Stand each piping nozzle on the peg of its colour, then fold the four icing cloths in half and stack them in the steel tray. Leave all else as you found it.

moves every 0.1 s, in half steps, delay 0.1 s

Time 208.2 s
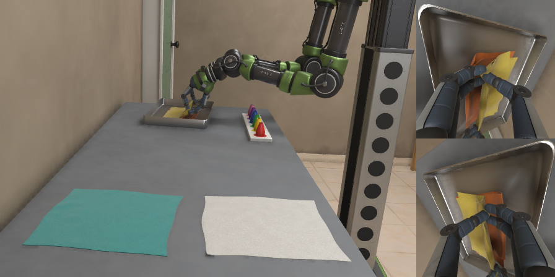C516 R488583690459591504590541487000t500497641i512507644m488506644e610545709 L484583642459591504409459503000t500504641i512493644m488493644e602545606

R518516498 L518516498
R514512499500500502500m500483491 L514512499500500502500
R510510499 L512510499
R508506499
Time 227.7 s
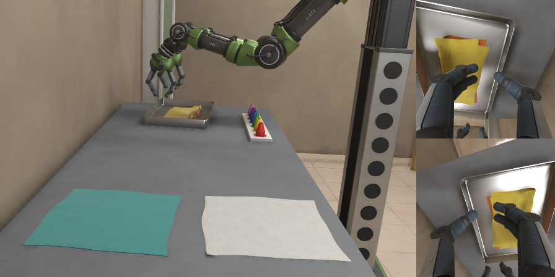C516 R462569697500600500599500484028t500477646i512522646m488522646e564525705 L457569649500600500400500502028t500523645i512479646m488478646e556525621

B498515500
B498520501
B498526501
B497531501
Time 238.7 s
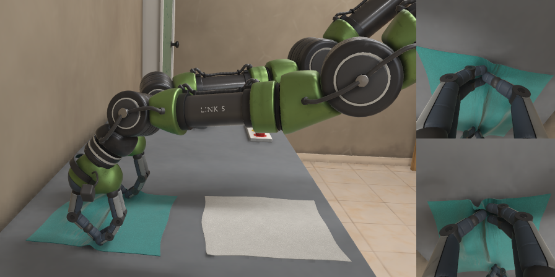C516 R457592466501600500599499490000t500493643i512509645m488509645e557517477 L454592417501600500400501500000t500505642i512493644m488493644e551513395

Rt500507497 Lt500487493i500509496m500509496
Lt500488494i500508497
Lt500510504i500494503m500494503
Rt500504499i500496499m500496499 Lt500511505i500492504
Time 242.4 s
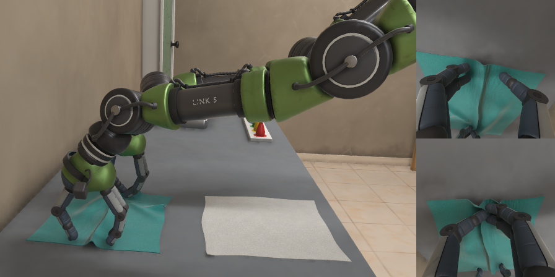C516 R457592466501600500599499490000t500495642i512508645m488506644e557517477 L451592417501600500400501500051t500533645i512465646m488465646e547508396

Lt500504501i500503500
hold
hold
L508502500t500504501
L508498500t500500501i500505500m500503500
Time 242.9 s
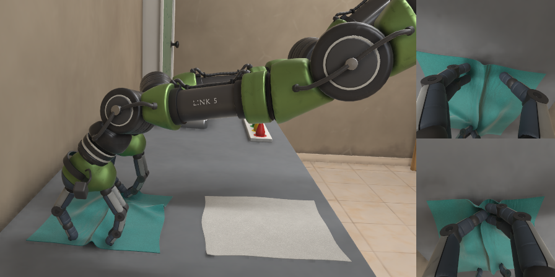C516 R457592466501600500599499490000t500495642i512508645m488506644e557517477 L451592417501600500400501500051t500534645i512466646m488466646e547508396

L508496500500500500500t500493499i500506499m500506499
Lt500483496i500511498m500512498
Lt500477494i500514497m500516497
Lt500504501i500497501m500498501
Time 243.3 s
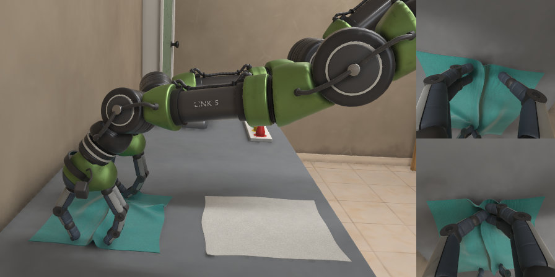C516 R456592466501600500599499490000t500495642i512508645m488506644e557517477 L451592417501600500400501500039t500528644i512472646m488472646e549510395

Li500493502
hold
L502498498
hold
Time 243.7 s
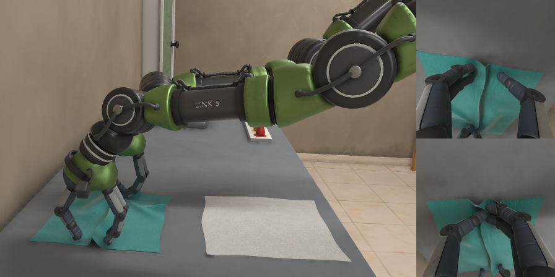C516 R456592466501600500599499490000t500495642i512508645m488506644e558517477 L452591417501600500400501500042t500530645i512471647m488471646e549511395

hold
hold
R502498500
hold
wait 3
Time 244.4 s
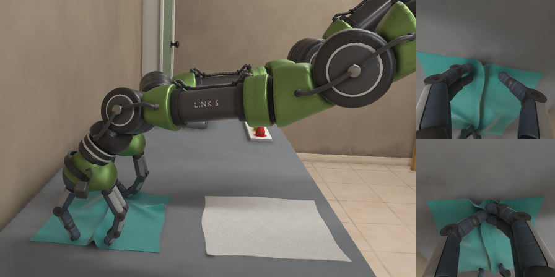C516 R456592466501600500599499490000t500495642i512508645m488506644e558517477 L451591417501600500400501500044t500531645i512470647m488470647e549510395

hold
L506496500
L506494500t500497500i500503500m500502500
Lt500493499i500506499m500505499
Lt500485496i500511497m500511497
Lt500497500i500503500m500503500
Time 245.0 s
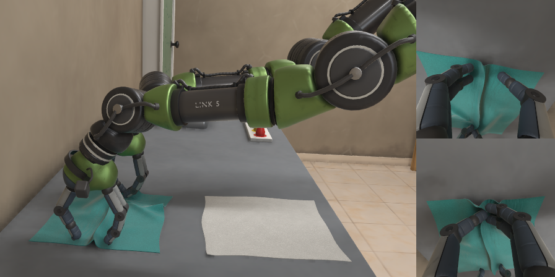C516 R456592466501600500599499490000t500495642i512508645m488506644e558517477 L452591417501600500400501500040t500529645i512472647m488472646e550511395

Lt500504501i500497501m500498501
Lt500505503i500497502m500498502
Lt500502501m500499501
Li500501500
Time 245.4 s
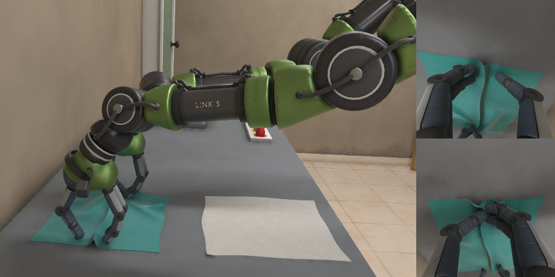C516 R456592466501600500599499490000t500495642i512508645m488506644e558517477 L452591417501600500400501500035t500527645i512474647m488474646e550511395

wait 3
L504502500
L504506500
L504508500
L504508498
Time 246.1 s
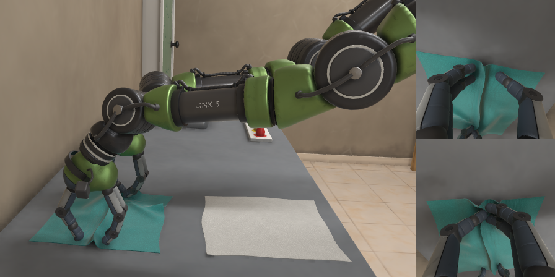C516 R456592466501600500599499490000t500495642i512508645m488506644e558517477 L452592417501600500400501500034t500526645i512475647m488475647e549511395

hold
hold
Lm500501500
Lt500498500i500502500m500503500
L506506500t500492498i500507498m500508498
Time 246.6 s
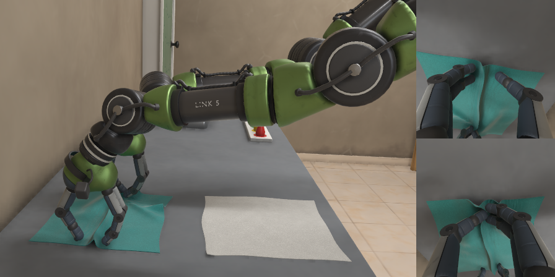C516 R457592466501600500599499490000t500495642i512508645m488506644e557517477 L451592417501600500400501500034t500525645i512474647m488474647e549510395

Lt500486496i500512497m500512497
L506504500t500484495i500512497m500513496
Lt500483494i500512497m500514496
L506502498t500491497m500511497
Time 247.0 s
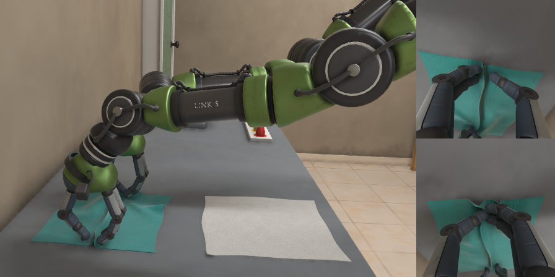C516 R456592466501600500599499490000t500495642i512508645m488506644e557517477 L452592417501600500400501500011t500512641i512485644m488483644e549510396

Lt500496499i500505499m500506499
L504500498t500514506i500491504m500491504
L504502498t500510506i500494504m500493504
L504504498t500504503i500497502m500497502
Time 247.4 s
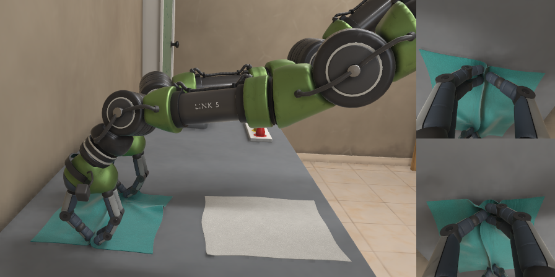C516 R456592466501600500599499490000t500495642i512508645m488506644e558517477 L452592417501600500400501500006t500512642i512488644m488488644e549510395

Li500500501
hold
Lt500497500i500502500m500503500
L506506498t500495499i500504499m500504499
Lt500490496i500508497m500509497
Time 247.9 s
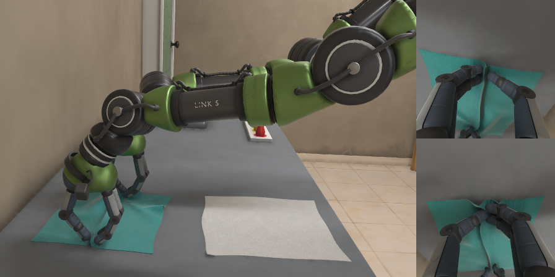C516 R457592466501600500599499490000t500495642i512508645m488506644e557517477 L451592417501600500400501500008t500512643i512487645m488487645e548510396

L508504498t500487494i500511496m500511496
Lt500485492i500513495m500513495
L506502500t500487494m500511496
Lt500483490i500514494m500515493
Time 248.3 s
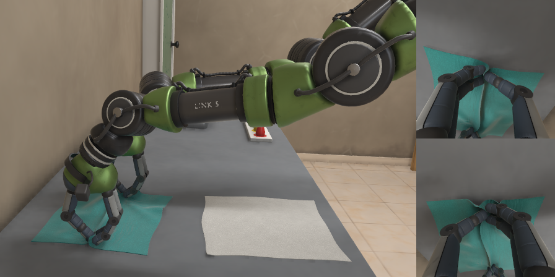C516 R456592466501600500599499490000t500495642i512508645m488506644e557517477 L452592417501600500400501500000t500506641i512492643m488492643e549510395

L504504500t500481489i500515493m500516493
hold
hold
Lm500516493
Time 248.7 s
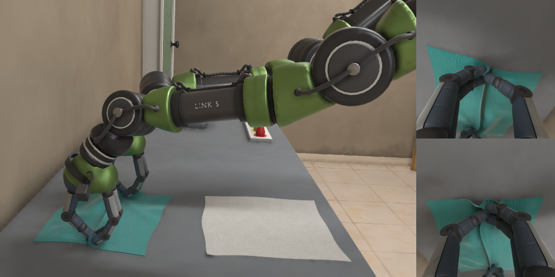C516 R457592466501600500599499490000t500495642i512508645m488506644e558517477 L452593417501600500400501500000t500506641i512493643m488493643e548510396

hold
L504502498
hold
Li500515493
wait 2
R502496500 L504500498
R502492500 L504494500
R502482500 L504486500
R502474500 L506476500
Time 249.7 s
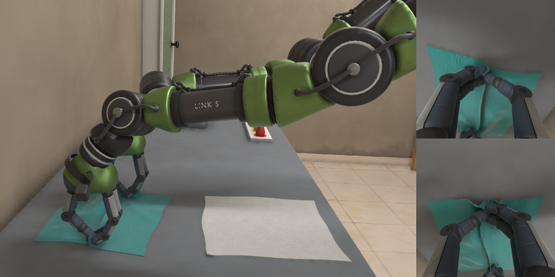C516 R456591466501600500599499490000t500495642i512508645m488506644e558517477 L452592417501600500400501500000t500505641i512494643m488493643e549510395

R502462500 L506464498t500481489m500516492
R504456500 L508454498
R502450500 L506448498i500515493
R500446500 L506446500
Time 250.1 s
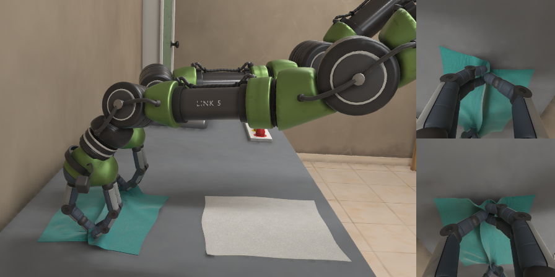C516 R456587466501600500599499490000t500495642i512508645m488506644e559519477 L452588417501600500400501500000t500505641i512494643m488493644e551513395

R500444500 L504444500
R500442500500500502500 L504442500500500502500
R502442500500500504500 L506440500500500504500
R502442500500500506500 L508440500500500506500
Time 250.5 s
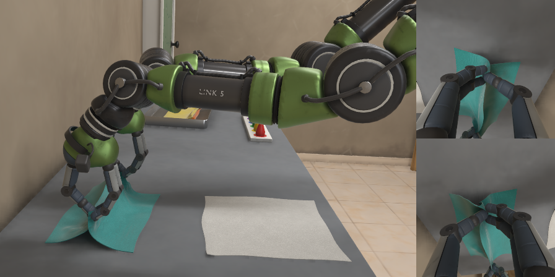C516 R456578466501600500599499490000t500495642i512508645m488506644e559519477 L452579417501600500400501500000t500505641i512494643m488493644e553515394

R502442500500500508500 L506440500500500508500
R502442500500500508500 L506440500500500508500
R502442500500498508500 L506442500500498508500
R502442500500498508500 L504442500500498508500
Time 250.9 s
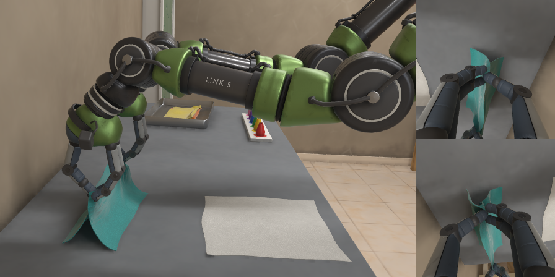C516 R456569466497600500599503490000t500495642i512508645m488506644e561521477 L453570417497600500400497500000t500505641i512494643m488493644e556518394

R502442498 L506442498
R504444496500500506500 L508442496500500506500
R504444494500500508500 L510442492500500508500
R508446490500500508500 L512444490500500508500
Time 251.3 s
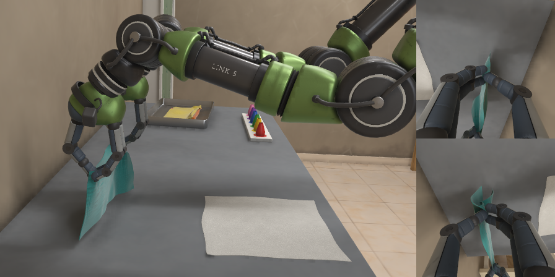C516 R456560466493600500599507491000t500495642i512508645m488506644e562521477 L453561417493600500400493499000t500505641i512494643m488493644e557520394

R510448488500500508500 L511448486500500508500
R511452486500500506500 L513452485500500506500
R511460486500500506500 L513460483500500506500
R509466486 L513466485
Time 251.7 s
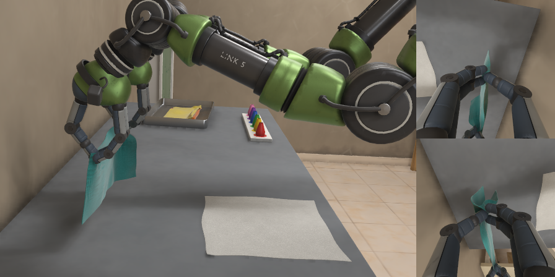C516 R457552464489599500599511491000t500495642i512508645m488506644e563522476 L454553415488599501401488499000t500505641i512494643m488493644e559522393

R508474488 L510474488
R506482492500500502500 L508480492500498502500
R504488496
R504494498
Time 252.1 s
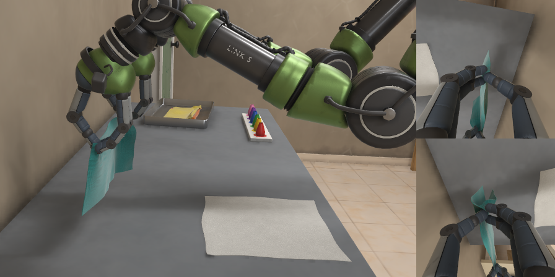C516 R457547462487599500599513491000t500495642i512508645m488506644e563522475 L456548413487599501401487499000t500505641i512494643m488493644e560523392

hold
hold
hold
hold
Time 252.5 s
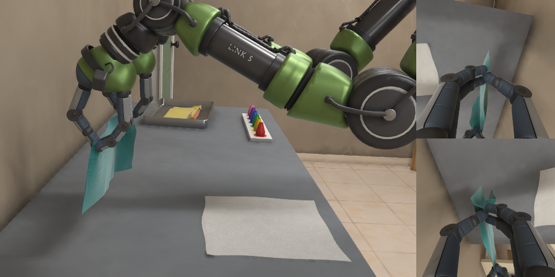C516 R458547462486599500599514491000t500495642i512508645m488506644e563522475 L456547413486599501401486498000t500505641i512494643m488493644e561523392

hold
hold
hold
hold
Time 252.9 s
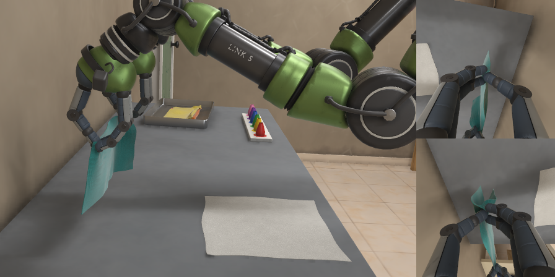C516 R458547462486599500599513491000t500495642i512508645m488506644e563522475 L456547413486599501401486498000t500505641i512494643m488493644e561523392

hold
hold
B500497500
B501493500
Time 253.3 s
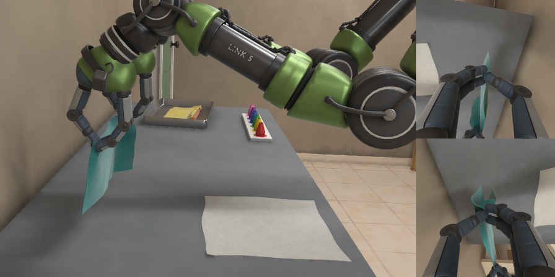C516 R458547462486599500599513491000t500495642i512508645m488506644e563522475 L456547413486599501401486498000t500505641i512494643m488493644e561523392

B501487500
L502498504 B502482499
B502477499
B502472499
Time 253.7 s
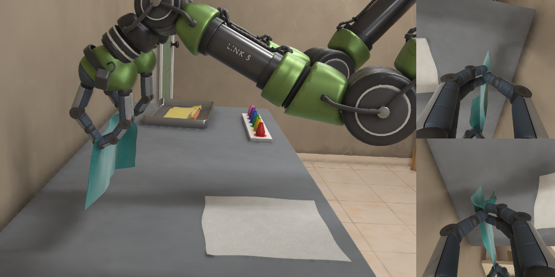C516 R457547467486599501599514491000t500495642i512508645m488506644e563522480 L456547418486599501401486498000t500505641i512494643m488493644e560523397

B502467500
B503462499
B504458499
B504453499
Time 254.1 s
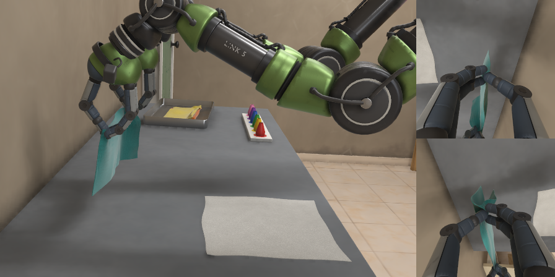C516 R457547482486599501599514490000t500495642i512508645m488506644e563522493 L455547433486599501401486499000t500505641i512494643m488493644e560523410

B505449499
B505445498
B505442498
B505439499
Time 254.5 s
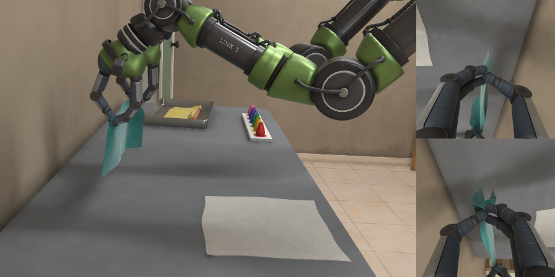C516 R456547505487599500599513490000t500495642i512508645m488506644e562522515 L454548456486599501401486499000t500505641i512494643m488493644e559523432

B505436499
B506433498
B506431498
B506429498
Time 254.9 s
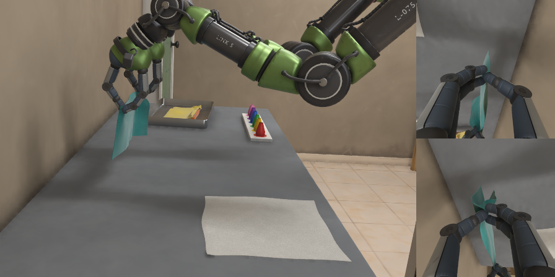C516 R455547533486599501599514489000t500495642i512508645m488506644e561522542 L453547484486599501401486499000t500505641i512494643m488493644e558523459

B506427498
B506426498
B506425498
B506425498
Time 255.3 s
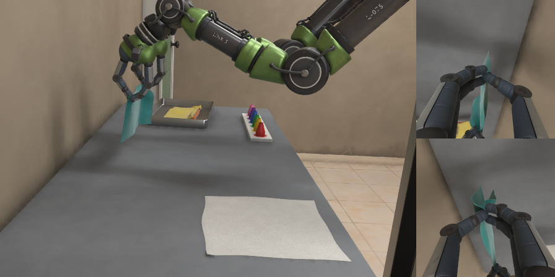C516 R454547566486599500598513489000t500495642i512508645m488506644e560522573 L452547517486599501401486500000t500505641i512494643m488493644e556523490

B506424498
B506425498
B507426498
B507427498
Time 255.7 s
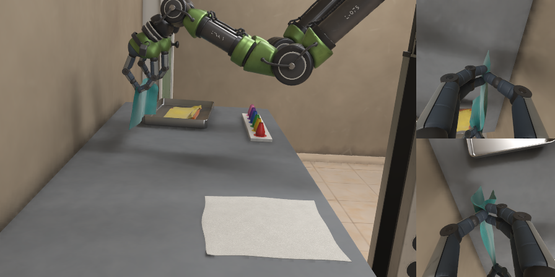C516 R454547599486599500598513488000t500495642i512508645m488506644e560522605 L451547550486599501401486501000t500505641i512494643m488493644e555523522

B506428499
B506430499
B506432498
B506435498
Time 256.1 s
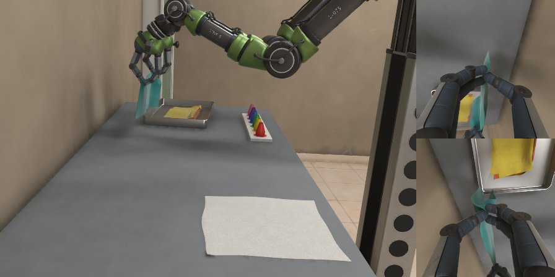C516 R453547630486599500598513488000t500495642i512508645m488506644e559522636 L450547581486599501401486501000t500505641i512494643m488493644e555523553

B505437498
B505441499
B504444499
B504448499
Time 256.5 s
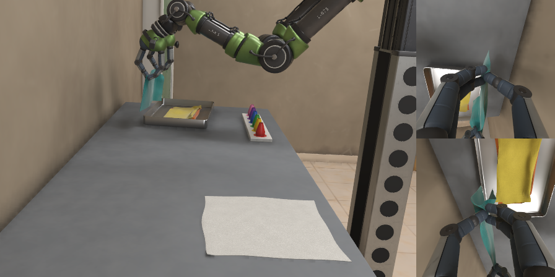C516 R453547654487599500598513487000t500495642i512508645m488506644e559522663 L450547605486599501401486501000t500505641i512494643m488493644e554523580

B504452498
B504456499
B503460499
B503465499
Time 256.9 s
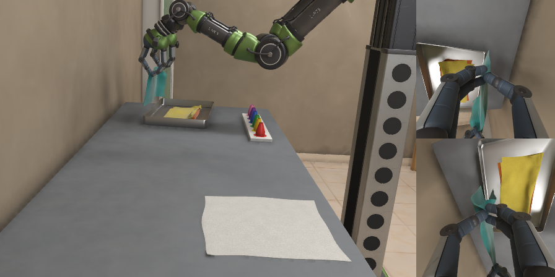C516 R453547677486599501598513487000t500495642i512508645m488506644e559522684 L450547629486599501401486502000t500505641i512494643m488493644e553523601

B503470499
B502475500
B502480500
B501486500
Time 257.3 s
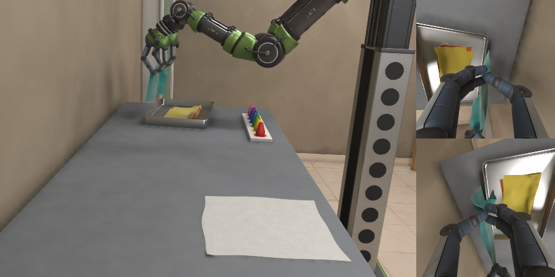C516 R453547690487599500598513487000t500495642i512508645m488506644e559522698 L450547641486599501401486502000t500505641i512494643m488493644e553523615

B501491499
hold
hold
hold
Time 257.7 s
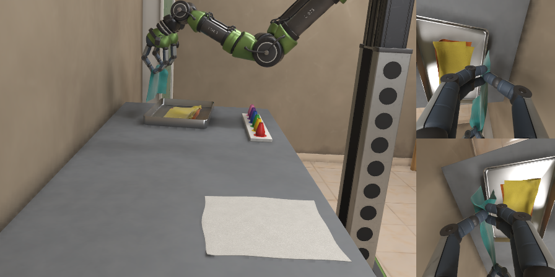C516 R453547694486599501598513487000t500495642i512508645m488506644e559522702 L450547645486599501401486502000t500505641i512494643m488493644e553523619

hold
hold
hold
hold
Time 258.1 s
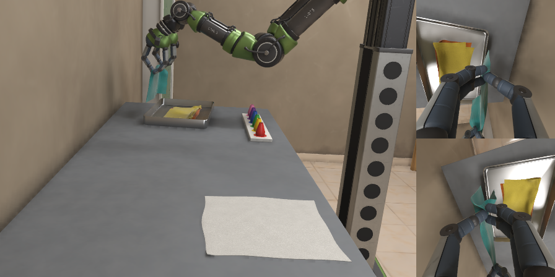C516 R453547693487599501598513487000t500495642i512508645m488506644e559522702 L450547644486599501401486502000t500505641i512494643m488493644e553523619

R504498500 L504498500
R506500498 L506500498
R508502497 L510502497
R512504497 L514504495
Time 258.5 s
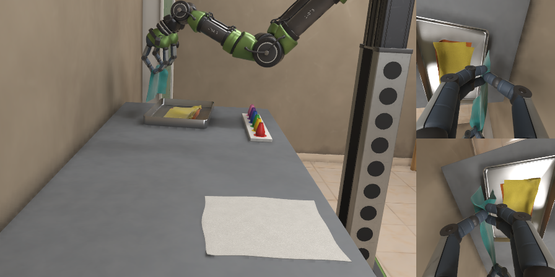C516 R453547693487599501598513487000t500495642i512508645m488506644e559523702 L450548644486599501401486502000t500505641i512494643m488493644e553523619

R514506497 L520506494
R516508495 L524510494
R518512495 L526512494
R519516492 L528514494
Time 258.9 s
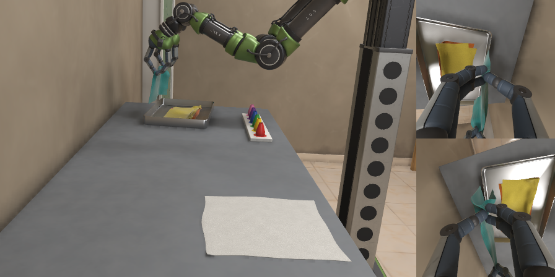C516 R455548692486599501598514487000t500495642i512508645m488506644e561524702 L452549643486599501401486502000t500505641i512494643m488493644e555525618

R517520493 L528520494
R516522495 L528520494
R512524495 L526526496
R510528497 L524526496
